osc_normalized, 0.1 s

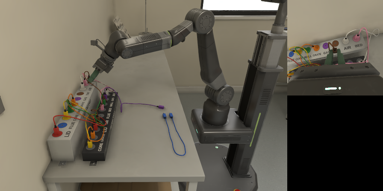R 728 140 177, 63 2 -78, -12 -99 -12, 13. Base. Camera 494 1053 567, -1 -89 -46, -100 1 0

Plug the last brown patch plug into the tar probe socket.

[0.073, 0.000, -0.026, -0.051, -0.049, 0.046, 1.00, 0.000, 0.000, 0.000]
